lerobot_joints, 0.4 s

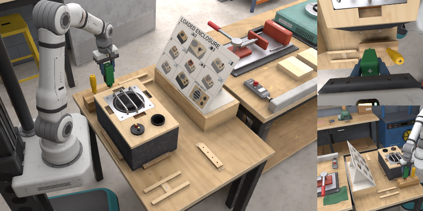R joints -57 14 117 0 49 127, 296 366 190, 0 0 -100, -94 -35 0, 42. Torso joints 478. Base. Camera 249 -859 1143, 17 69 -70, 98 -22 2
{"j1.pos": -57.2, "j2.pos": 13.7, "j3.pos": 117.5, "j4.pos": -0.2, "j5.pos": 48.7, "j6.pos": 126.7, "grip.pos": 38, "t1.pos": 478.5, "forward.pos": 0.0, "left.pos": 0.0, "turn_left.pos": 0.0}

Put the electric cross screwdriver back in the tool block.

{"j1.pos": -57.1, "j2.pos": 13.9, "j3.pos": 117.1, "j4.pos": 0.0, "j5.pos": 49.2, "j6.pos": 126.5, "grip.pos": 54, "t1.pos": 478.5, "forward.pos": 0.0, "left.pos": 0.0, "turn_left.pos": 0.0}
